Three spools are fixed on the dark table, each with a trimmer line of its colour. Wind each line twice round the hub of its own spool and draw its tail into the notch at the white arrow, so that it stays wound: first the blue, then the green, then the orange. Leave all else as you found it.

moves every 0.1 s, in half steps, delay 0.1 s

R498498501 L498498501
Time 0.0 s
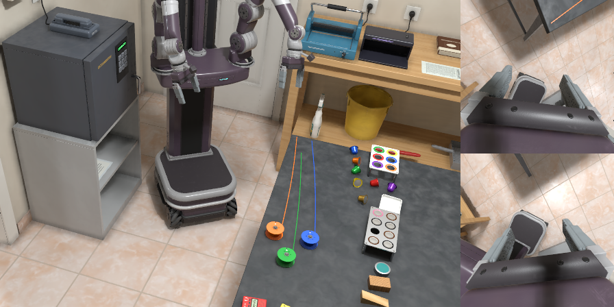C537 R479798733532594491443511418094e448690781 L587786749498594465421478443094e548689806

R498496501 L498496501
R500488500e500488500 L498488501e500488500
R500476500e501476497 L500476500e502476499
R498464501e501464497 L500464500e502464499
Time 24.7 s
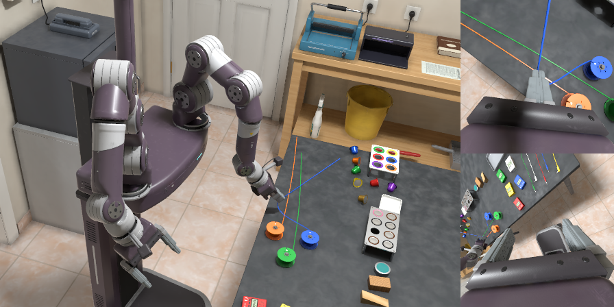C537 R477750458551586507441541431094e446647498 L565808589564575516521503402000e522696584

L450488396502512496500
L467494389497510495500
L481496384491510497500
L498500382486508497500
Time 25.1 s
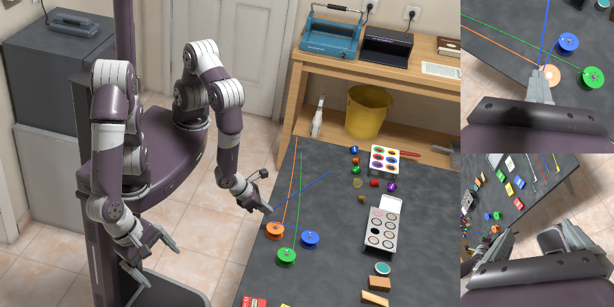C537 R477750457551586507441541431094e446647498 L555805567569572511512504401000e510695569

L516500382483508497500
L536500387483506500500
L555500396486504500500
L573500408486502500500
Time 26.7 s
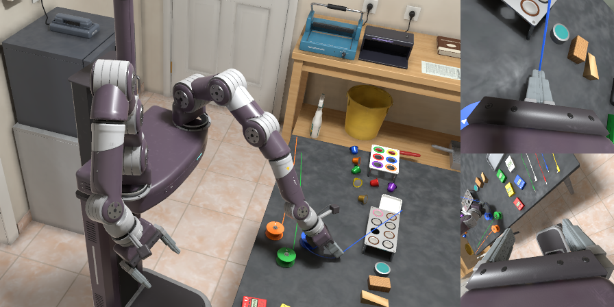C537 R477750457551586507441541431094e446647498 L614818540569572491509479403000e540721572

L484494613501484502500
L458492605501480502500
L441492594501478502500
L429494576501478502500
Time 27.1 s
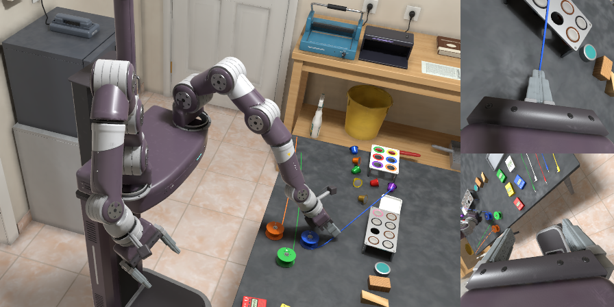C537 R477750457551586507441541431094e446647498 L612817563568573498519479404000e539717583

L422492556499478503500
L417482528499484503500
Re498500501 L416472505e463454485
L425470484503496501500
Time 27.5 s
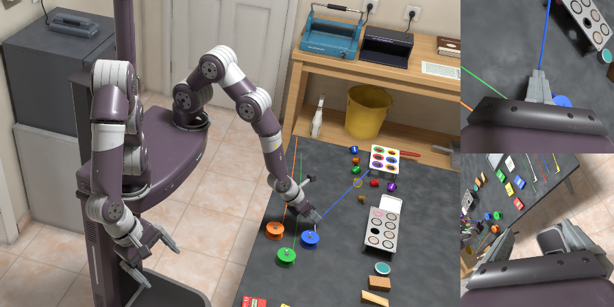C537 R478750457551586507441541431094e446647498 L597815574567574506532478408000e531710586

L443472471503496501500
L477470463
L508470458
L531476464
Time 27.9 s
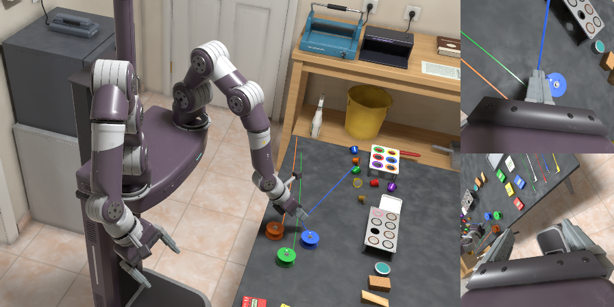C537 R477750457551586507441541431094e446647498 L586809568567574508534479409000e526702581

L543482470
L540490470
L527498465
L509506457
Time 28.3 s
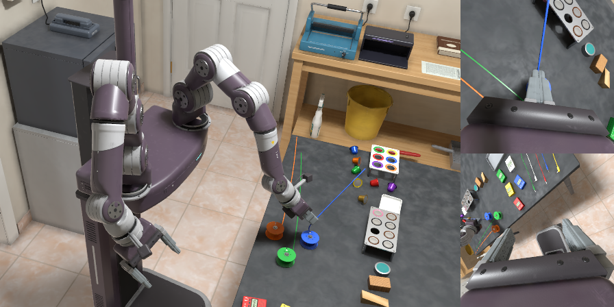C537 R478750457551586507441541431094e446647498 L593806561566574509535480408000e529701577

L501508456
L498506470
hold
hold
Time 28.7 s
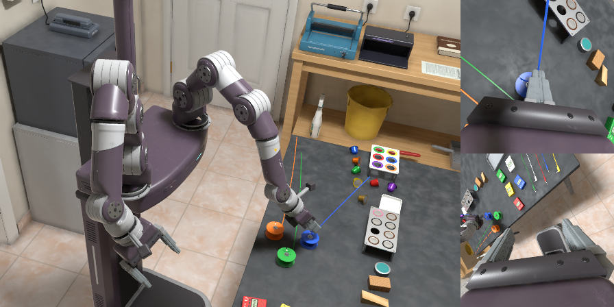C537 R477750458551586507441541431094e446647498 L594808554566575510535481408000e530705572

hold
L493486517
L483480536496500498521
L484486533
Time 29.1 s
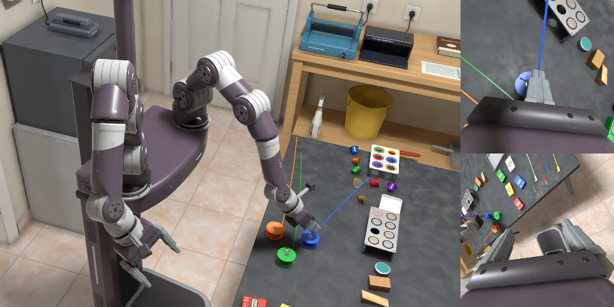C537 R478750458551586507441541431094e446647498 L594807555566574509535480408000e530704573

hold
hold
L497494502500498500500
L470470499498494501500
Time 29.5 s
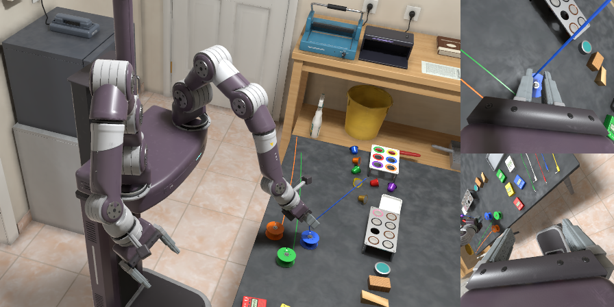C537 R477750457551586507441541431094e446647498 L592805559567574508535479409021e528701576

L440442498497488499500
L421428499496484501500
L417430504496480501500
L416434512494476502500
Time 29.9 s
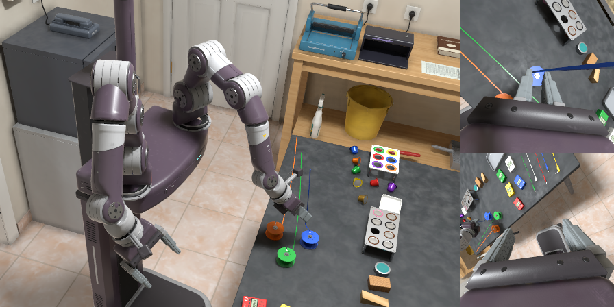C537 R477750457551586507441541431094e446647498 L582796558566574511541477412021e521691575

L416444522492472503500
L426460537491468501500
L440480554491466501500
L461504571491464501500
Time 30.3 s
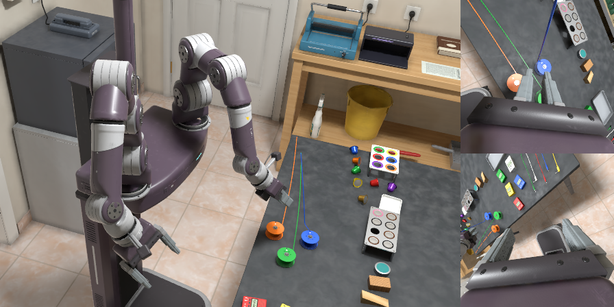C537 R477750457551586507441541431094e446647498 L565784562563575519556472422021e510679577

L484522582491464501500
L507536590491466501500
L522544592491468501500
L534544591493472500500
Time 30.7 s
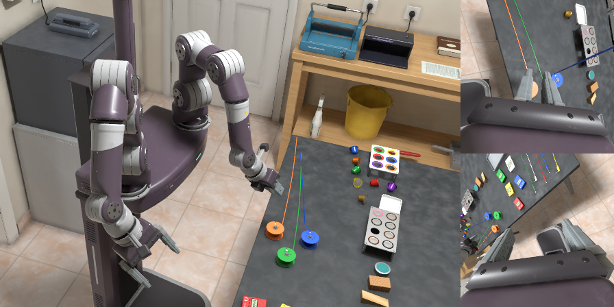C537 R477750457551586507441541431094e446647498 L561787578557577528574468441021e510679582

L543542590493474500500
L550538590493476500500
L555532586494478499500
L558526584494478499500
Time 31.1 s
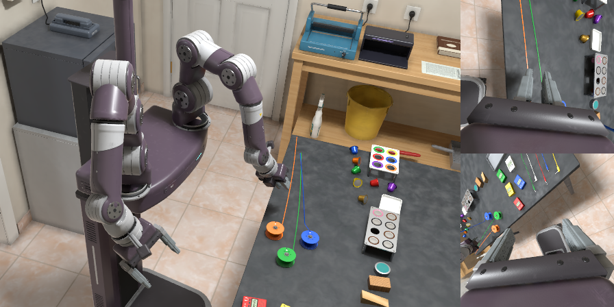C537 R477750457551586507441541431094e446647498 L570797596550580534584466458021e520686590

L561524584496480501500
L565518584496482501500
L562512576496484498500
L540504550496488498500
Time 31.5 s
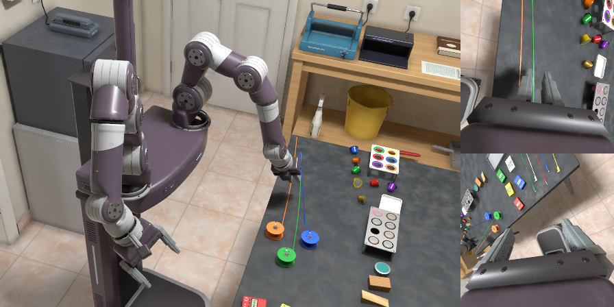C537 R477750457551586507441541431094e446647498 L582802613544582538590465472021e530692599

L514500520
hold
hold
hold
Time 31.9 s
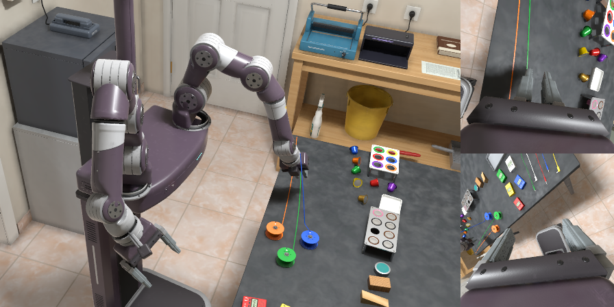C537 R478750458551586507441541431094e446647498 L588803619542582539591464478021e534693603

hold
L500498500
hold
L497498499
